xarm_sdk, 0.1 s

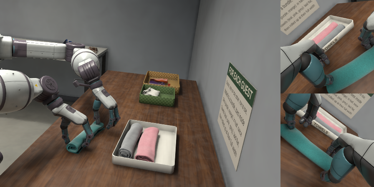R 747 -143 831, 5 -1 -100, 100 0 5, 56, tips 21 20 153, 30 96 155, 5 97 155. L 819 20 848, -6 0 -100, -97 25 6, 38, tips 21 -28 153, 30 -87 155, 5 -87 155. Base. Camera 1093 -1069 1402, -10 94 -33, 99 14 9
right.set_servo_cartesian([747.5, -143.0, 831.5, 177.0, 0.7, 90.2])
right.set_gripper_position(402)
right.move_thumb(21.0, 19.9, 153.0)
right.move_index(30.0, 96.5, 154.6)
right.move_middle(5.4, 96.8, 154.5)
left.set_servo_cartesian([818.8, 20.2, 848.0, 176.8, -0.7, -104.4])
left.set_gripper_position(273)
left.move_thumb(21.5, -28.4, 152.8)
left.move_index(29.8, -87.4, 154.7)
left.move_middle(5.5, -86.7, 154.7)
base.move(0.0, 0.0, 0.0)

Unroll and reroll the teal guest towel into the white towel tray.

right.set_servo_cartesian([747.5, -142.9, 831.5, 177.0, 0.7, 90.2])
right.set_gripper_position(405)
right.move_thumb(21.1, 19.7, 153.0)
right.move_index(30.0, 96.6, 154.6)
left.set_servo_cartesian([819.5, 20.7, 847.8, 177.7, -0.4, -104.4])
left.set_gripper_position(275)
left.move_thumb(21.4, -28.3, 152.8)
left.move_index(29.8, -87.5, 154.7)
left.move_middle(5.5, -86.9, 154.8)
base.move(0.1, -0.1, 0.0)
